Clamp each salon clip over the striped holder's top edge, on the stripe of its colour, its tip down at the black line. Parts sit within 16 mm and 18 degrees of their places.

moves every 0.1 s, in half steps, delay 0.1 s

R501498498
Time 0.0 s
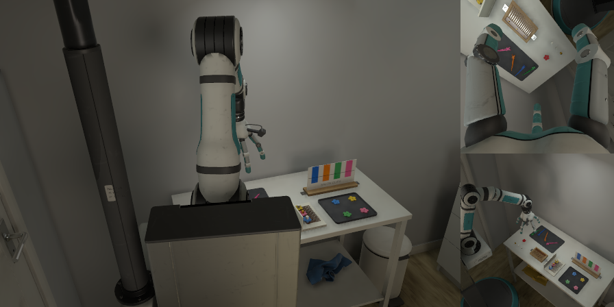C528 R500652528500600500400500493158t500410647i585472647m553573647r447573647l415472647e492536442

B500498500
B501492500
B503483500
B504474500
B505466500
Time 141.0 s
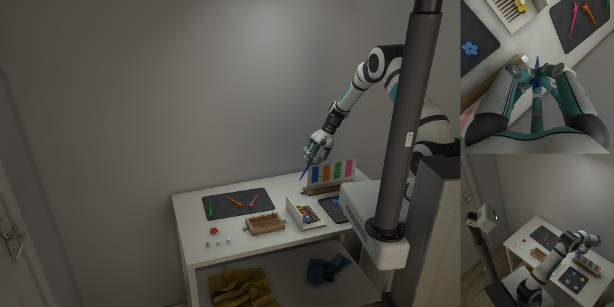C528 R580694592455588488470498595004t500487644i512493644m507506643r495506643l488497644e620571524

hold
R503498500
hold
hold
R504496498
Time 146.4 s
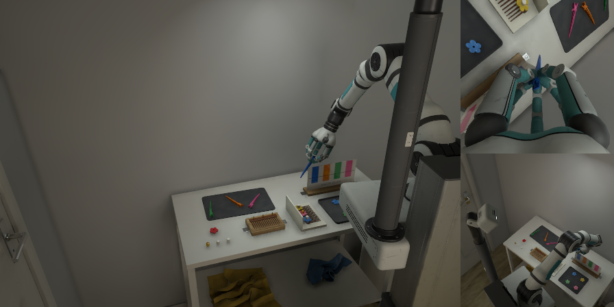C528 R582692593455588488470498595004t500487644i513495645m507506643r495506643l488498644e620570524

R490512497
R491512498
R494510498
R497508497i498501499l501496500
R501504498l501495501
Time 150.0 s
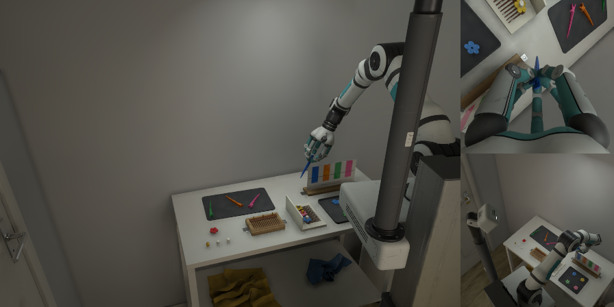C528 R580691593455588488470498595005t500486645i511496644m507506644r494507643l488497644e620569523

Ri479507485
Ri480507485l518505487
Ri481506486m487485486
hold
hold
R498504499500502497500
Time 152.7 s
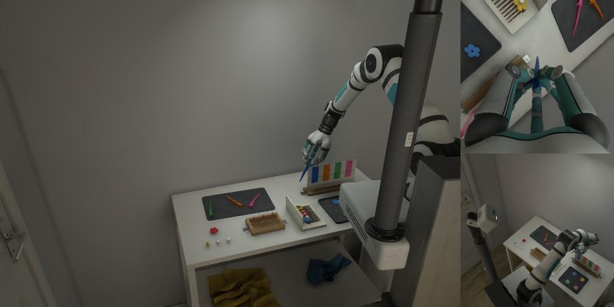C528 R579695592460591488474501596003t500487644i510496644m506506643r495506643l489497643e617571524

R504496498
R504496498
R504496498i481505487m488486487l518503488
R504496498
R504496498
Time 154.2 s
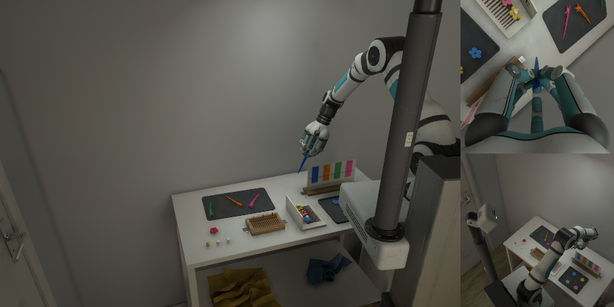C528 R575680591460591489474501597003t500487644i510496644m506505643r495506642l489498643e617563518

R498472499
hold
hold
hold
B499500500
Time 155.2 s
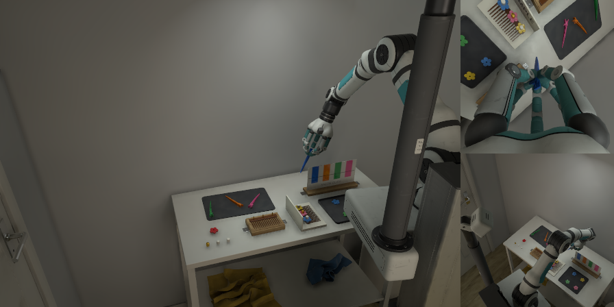C528 R577677576460591489474501597003t500487644i510496644m506505643r495506642l489498643e619560501

B464497499
B480498500
hold
hold
hold
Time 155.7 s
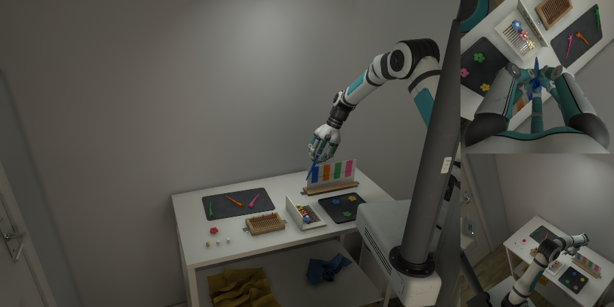C528 R579677567460591489474501597003t500487644i510496644m506505643r495506642l489497643e621562492

hold
hold
hold
hold
hold
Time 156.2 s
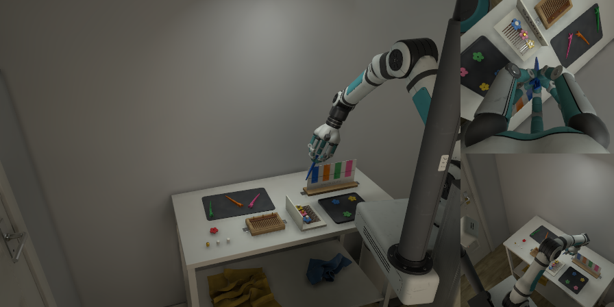C528 R579677566460591488474501597003t500487644i510496644m506505643r495506642l489497643e621561492

R489484488500496497500
R471472476500490494500
R441478455499480489500
R412494437499472483500
R397500429500468482500
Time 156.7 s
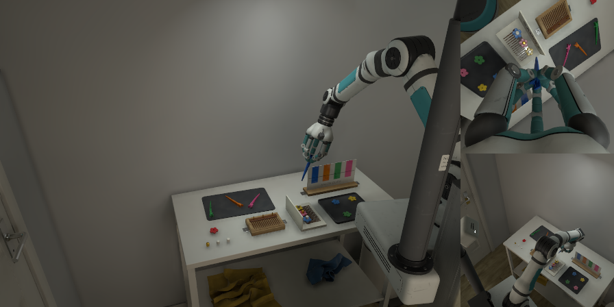C528 R567674557470594483461504592003t500487644i510496644m506505643r495506642l489497643e613559487

R397498427503468481500
R400498426504468483500
R400498426507468482500
R400500426509468484500
R400500426510468485500
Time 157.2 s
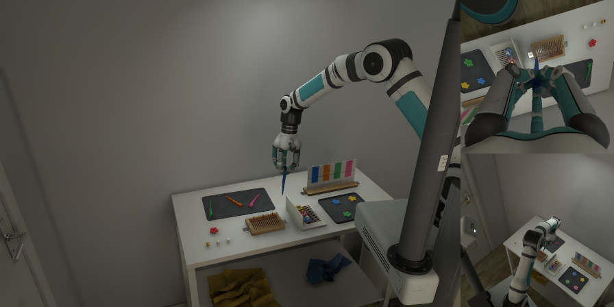C528 R538674537493598482436509576003t500487644i510496644m506505643r495506642l489498643e595559478

R401500425512468486500t500523483m482480479r516477476l526503480
R400500424514468486500
R400498424517470489500
R401498425518472491500
R401500425519472493500
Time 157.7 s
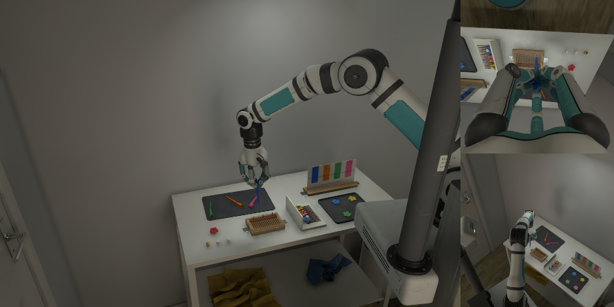C528 R510675517509600497417509556003t500487644i510496644m506505643r495506642l489497643e578564466

R401500425521472494500
R401500425521474497500
R401500425523476498500
R402502423524478499500
R404506425526478501500
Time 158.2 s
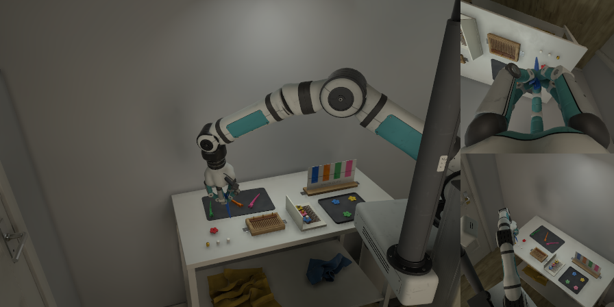C528 R482676497511597521406504535003t500487644i510496644m506505643r495506642l489497643e563573452

R410526427538478498500
R419548435551480496500
R442572448560482493500
R463586466568482494500
R484596482571480497500
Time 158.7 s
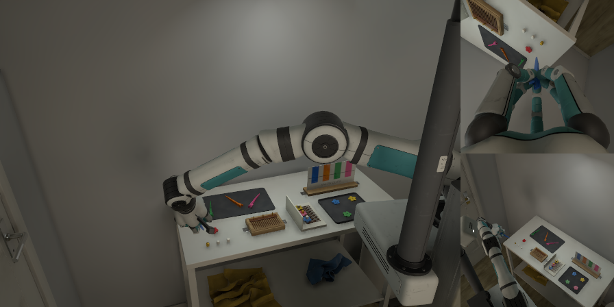C528 R462690483508575565401497517003t500487644i510496644m506505643r495506642l489497643e549597433

R498600490570478501500
R505600497566474506500
R507598501560470509500
R509598502555466515500
R509598502550464518500
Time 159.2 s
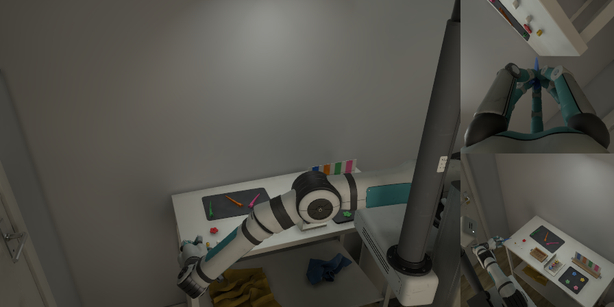C528 R461716482484525595402488487003t500487644i510496644m506505643r495506642l489497643e547631424

R509570502534472515500
R509530502515486507500
R505504504
Rt500523482i473506479m483480480r517478476l526504480
hold
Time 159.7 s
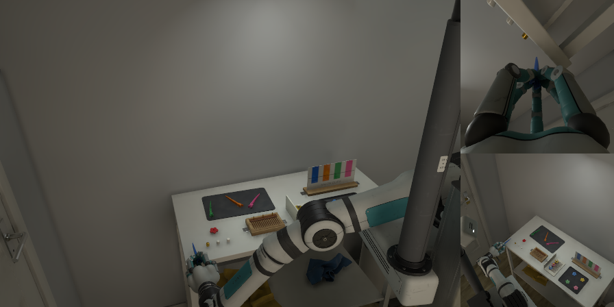C528 R461725482470509595405484472003t500487644i510496644m506505643r495506642l489497643e550644424

hold
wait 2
R503496503
R505496504
hold
R503498503
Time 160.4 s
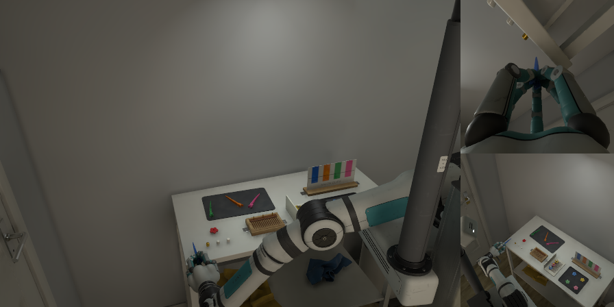C528 R461725482471509595405485472003t500487644i510496644m506505643r495506642l489497643e549644424

hold
hold
hold
R503496500
Re496502499
Re493498499
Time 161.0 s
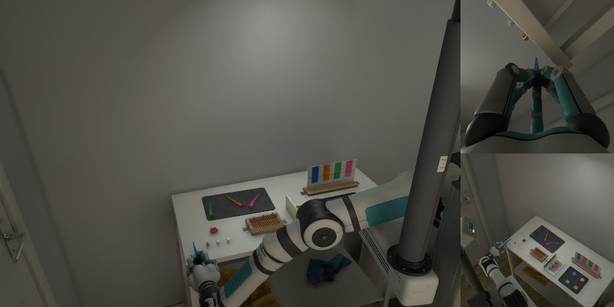C528 R461725483471509595405484472003t500487644i510496644m506505643r495506642l489497643e549643424

Re490498499
Re492496501
Re493498499
Re493500499
Re494504498
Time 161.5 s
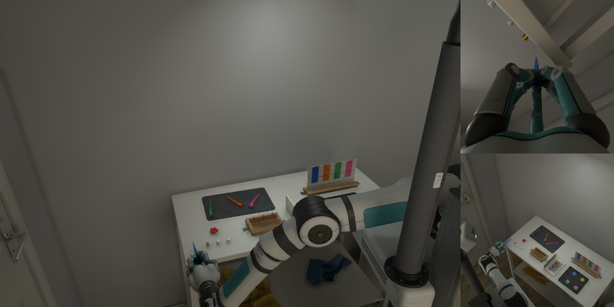C528 R461725483470509595405485472003t500487644i510496644m506505643r495506642l489497643e547641424

Re496504499
Re497504500
R503500500
Re500508500
hold
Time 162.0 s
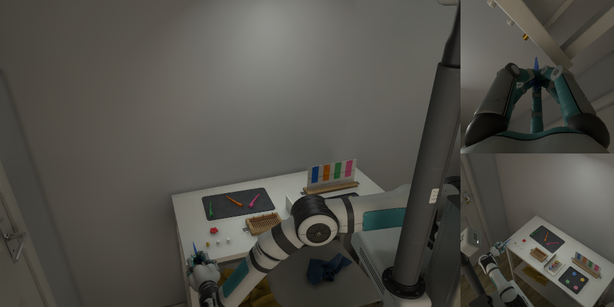C528 R461725483470509595405485472003t500487644i510496644m506505643r495506642l489497643e546640424

hold
hold
hold
R502508501502504501500t500524481m483481480r517477475l525504481
R503520500503510503500
R504530498503510503500
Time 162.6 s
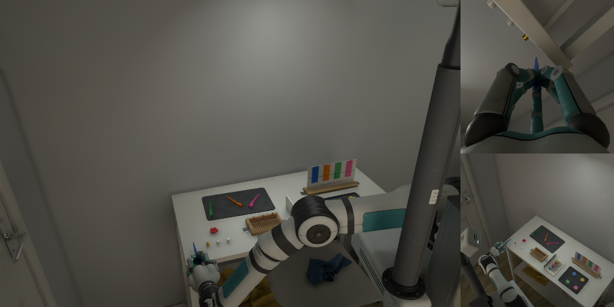C528 R461726483473508596405484474003t500487644i510496644m506505643r495506642l489497643e546646424

R504532498503508503500
R504524501503506503500
R504516501
R503506500
hold
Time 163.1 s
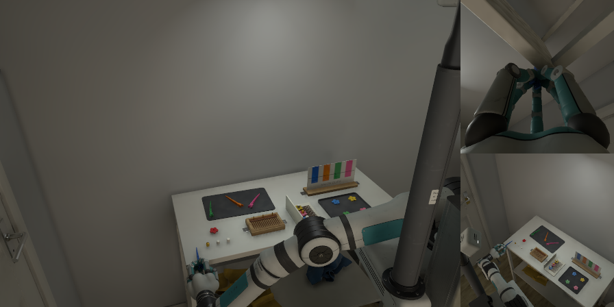C528 R462733483478506597404483480003t500487644i510496644m506505643r495506642l489497643e548657423

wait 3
Rt500513492i486503491m491490491r509487489l514502492
Rt500501500i499500500m500499500r500499500l501500500
Rt500499500i501500500m500501500r500501500l499500500
hold
Rt500500499i500500499m500500499r500500499l500500499
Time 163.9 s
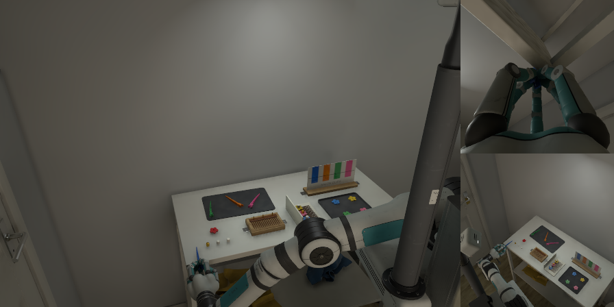C528 R462733482478506597404483479007t500485645i512496645m507507644r494507643l487497644e548657423

Rt500500499i500500499m500500499r500500499l500500499
Rt500496500i504498500m502504500r497504500l496498500
Rt500488501i513496501m507512502r493511502l488495502
Rt500487502i513496502m508513502r492512503l486495503
Rt500492502m506511502r493510503l491496503
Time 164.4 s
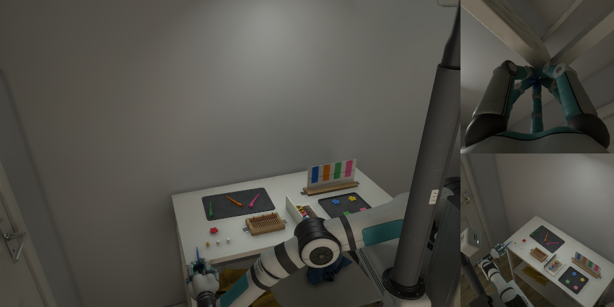C528 R462733483478506597404483479022t500477645i519493645m511513645r489513644l481494644e548657423

Rt500498501r496506502
Rm502503501
hold
Rr499501500
hold
Rr500501500
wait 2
R505494491497500500500
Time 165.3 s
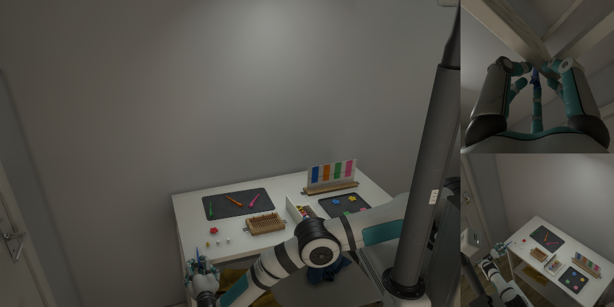C528 R462733483478506597404483479038t500473646i526491646m516522646r484522646l474491647e548657423

R507488482494500498500
R508468475494500498500
R509450474494500498500
R507424482496500499500
R505406494
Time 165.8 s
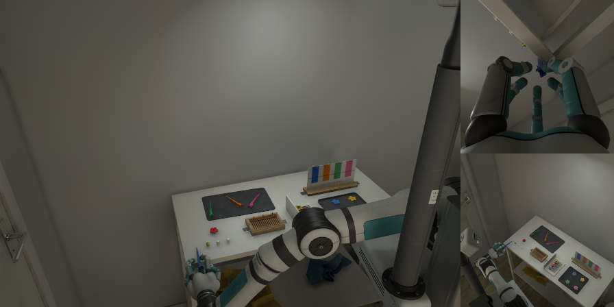C528 R463725477478511597403484480039t500473646i526491646m516522646r484522646l474491647e546640420

R504418498
R503444500499502502500
R502470501
hold
R503498500
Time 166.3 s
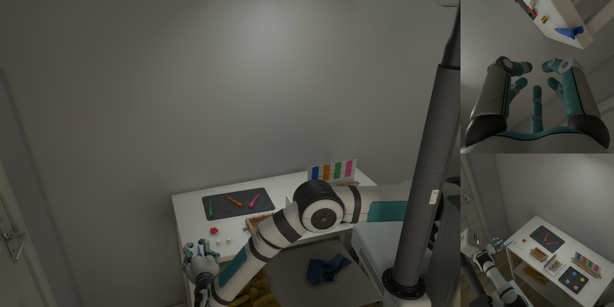C528 R464709477478512597403483480039t500473646i526491646m516522646r484522646l474491647e546627420

hold
hold
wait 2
R500500500
hold
hold
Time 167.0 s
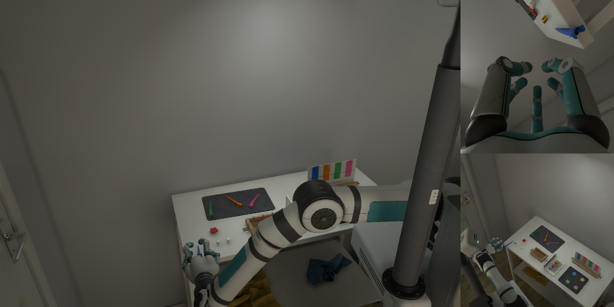C528 R463710476478511597403483480039t500473646i526491646m516522646r484522646l474491647e546627420

hold
R503498503
R499498507 B497499500
R497498513 B494497500
R494496516 B491496500
R493496520 B489496500
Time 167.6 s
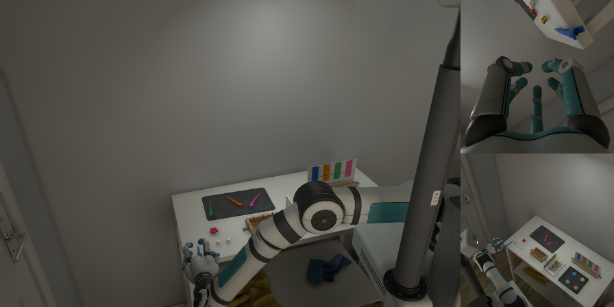C528 R463710477478511597403483480039t500473646i526491646m516522646r484522646l474491647e547628419

R492498522 B488495500
R490498521 B488495500
R492496522 B488495500
R493498520 B490496500
R494500516 B492497500
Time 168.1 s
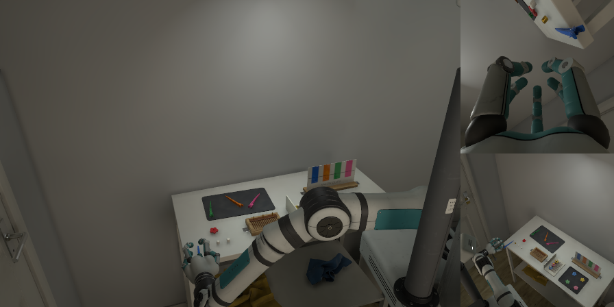C528 R464709476478511597403483481039t500473646i526491646m516522646r484522646l474491647e550631416

R497500510 B495498500
R500498506
hold
hold
hold
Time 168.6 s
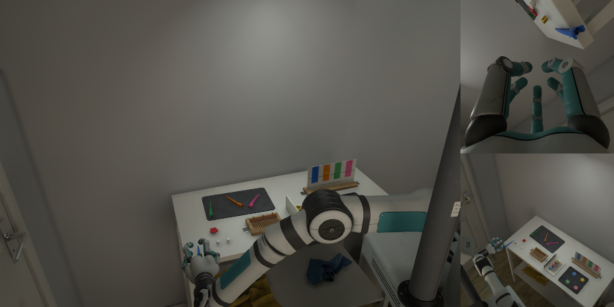C528 R463710477478511597403483480039t500473646i526491646m516522646r484522646l474491647e551631416

hold
R504502498497502516500
R504506498493502533500
R504510495492504550500
R505512494488506563500
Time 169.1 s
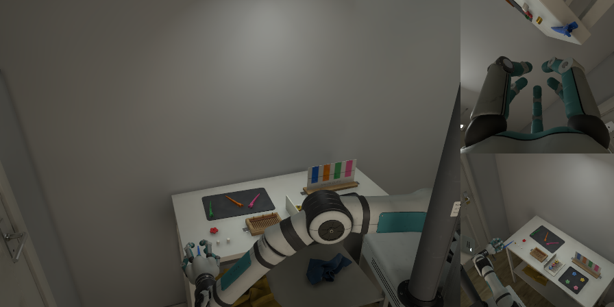C528 R464711476478511597410460484039t500473646i526491646m516522646r484522646l474491647e551633416

R505516494486504569500
R507516495486504572500
R508516494486504572500
R505516494485504571500
R505516494484504572500
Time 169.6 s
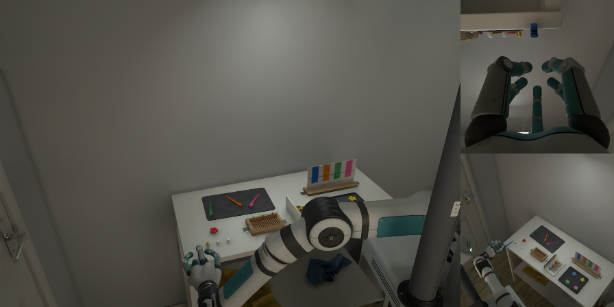C528 R465716474476508597455411496039t500473646i526491646m516522646r484522646l474491647e551637415

R507514495485502568500
R505510497488502555500
R504508498492502540500
R504504498495500522500
hold
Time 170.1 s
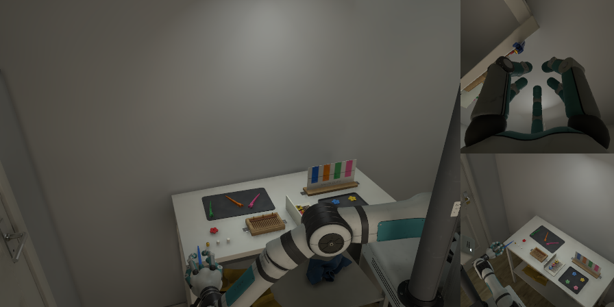C528 R465719473474506596498400506039t500473646i526491646m516522646r484522646l474491647e551639414

hold
R503498500500500500500
hold
R502502501
R502514501501502498500
R500526503503504500500
R499536504502506501500
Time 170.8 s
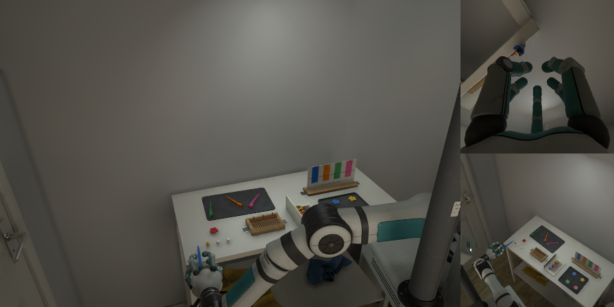C528 R465722473475506597498400506039t500473646i526491646m516522646r484522646l474491647e551644414

R499542510502506501500
R500538516
R500530521
R499520523
R499512520500500500500
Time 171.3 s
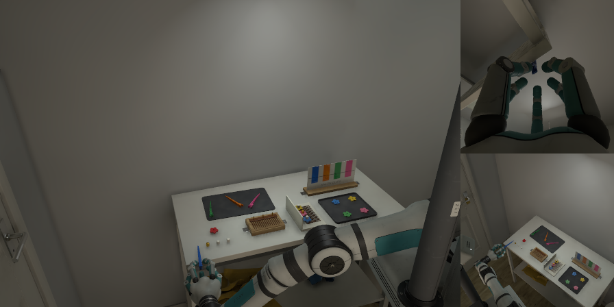C528 R464732478478505598499400505039t500473646i526491646m516522646r484522646l474491647e554660416

hold
R503498503
hold
hold
hold
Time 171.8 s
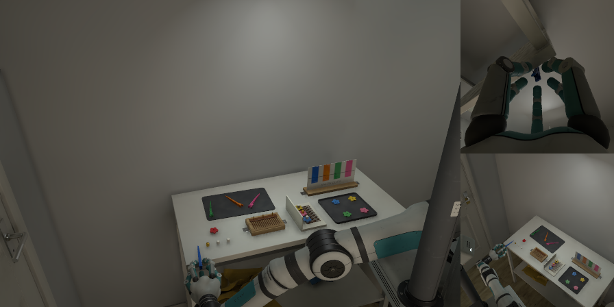C528 R464733479478505598499400505039t500473646i526491646m516522646r484522646l474491647e554662417

hold
hold
hold
R503496503502498501500
R505498504502498504500
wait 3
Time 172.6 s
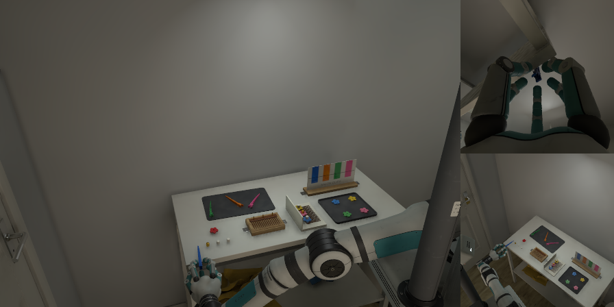C528 R464733480477504597501400504039t500473646i526491646m516522646r484522646l474491647e554662417

Rt500503500i498501500m498498500r501498500l503501500
R502496501t500506500i494502500m496495500r503495500l506502500
Rt500509500i491503500m494492500r505492500l509503500
Rt500504500i496502500m497496500r504495500l505502500
Rt500505500i495502500m497496500r503496500l505502500
Rt500501500i498501499m498498499r501499499l502501499
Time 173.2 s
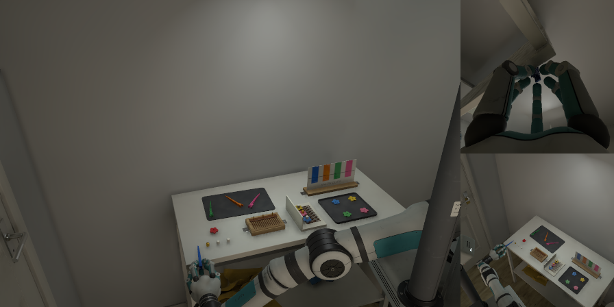C528 R464733480478504597501400504023t500480646i519494647m512516647r488516646l481494647e555662417

Rt500504498i494502497m496494497r503495497l507502497
Rt500502500i498501500m499498500r501498500l502501500
Rt500502499i498501499m499498499r501498499l502501499
Rt500504498i495502498m497496497r503496498l505502497
Rt500507496i490503494m494491494r506492494l510503494
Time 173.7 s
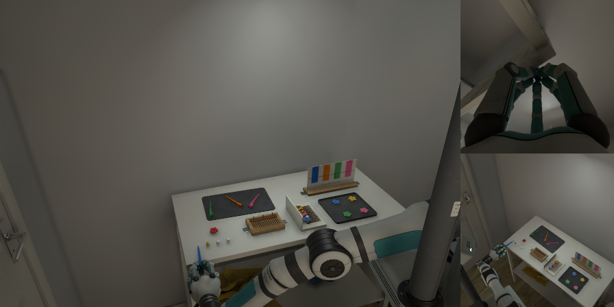C528 R464733480477504597501400504015t500484646i514495645m509512645r491512645l487496645e555662417

Ri492503495m494493495r505493495
Rt500507497i495501498l505501498
Ri498500499r504495497
hold
Rt500507496
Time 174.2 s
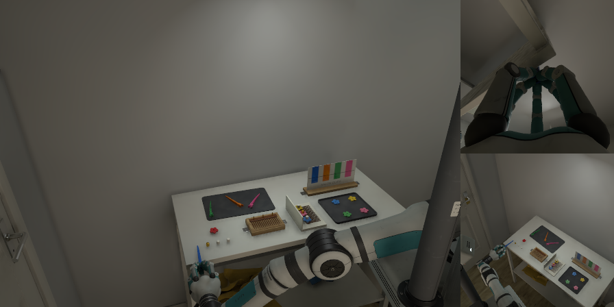C528 R464733480477504597501400504013t500484646i510497642m508511644r492511644l490497643e555662417

hold
hold
hold
hold
R503484500t500511493i493502496m493490493r507490493l509502494
R503468503t500512493i492502495m492489492r508489492l511503493
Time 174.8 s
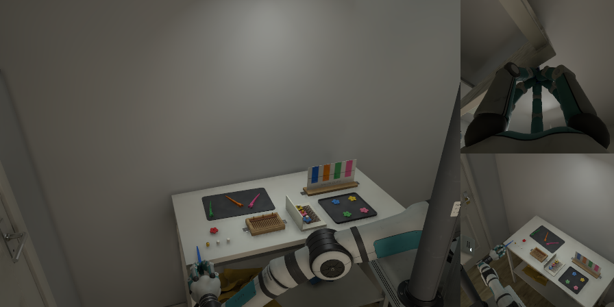C528 R464733480477504597501400504013t500484645i510497642m508511644r492511644l490497643e554660417

R500450518t500512493i492502495
R499442538t500512493m492489492
R497444547l510502494
R497458544
R498476527
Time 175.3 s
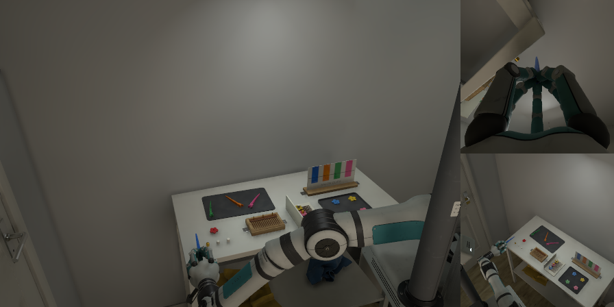C528 R463720488477504597501400504012t500485645i509497642m508511644r492511644l491497643e551646423

R501490508
hold
hold
Rt500515491i490502494m490487490r509487491l513503492
Rt500516490i488503492m489485489r510485489l515503490
Ri487503492
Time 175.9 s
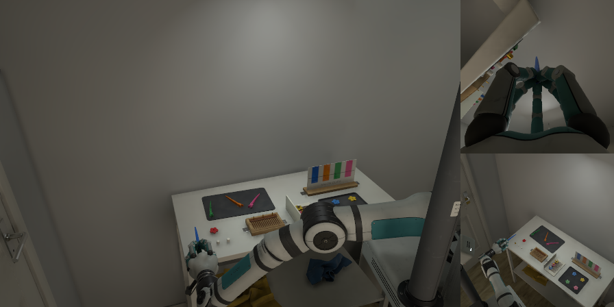C528 R463718490477504597501400504011t500485645i509497642m508510644r493510644l491497643e551645423

Rt500517490
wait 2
Rt500519487i485504489m488482486r511483486l518505487
Ri484504489m487482485r512482486l519505486
Rt500520486i484504488
Rr512482485
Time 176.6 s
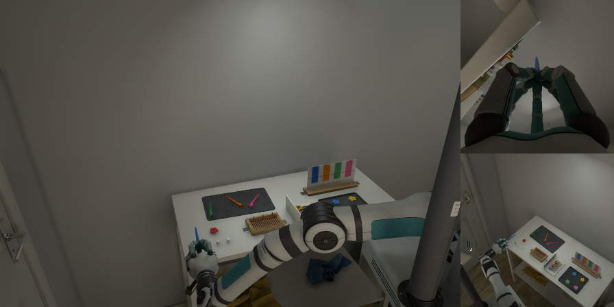C528 R463718490477504597501400504011t500485645i509497642m507510644r493510644l491497643e551646423

hold
hold
Rt500522485i481505486m486479482r513480482l521505483
Rr513479482l522505483
Rt500522484i480505485
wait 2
Rt500524482i478506483m485477479r515477480l525506480
Rt500525482i477506482m485476478r515477479l525506479
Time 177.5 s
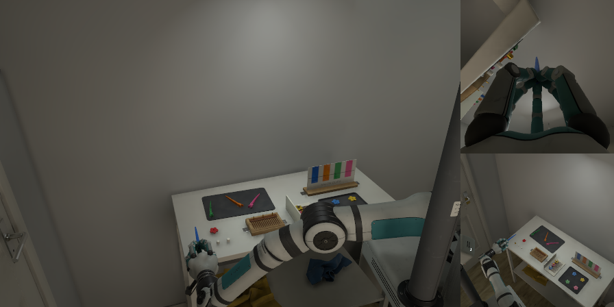C528 R463718490477504597501400504010t500485645i509498642m507510644r493510644l491497643e551645423

hold
Rt500525481
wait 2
R517484511495506488500
R533468525488512474500
R549450538479516466500
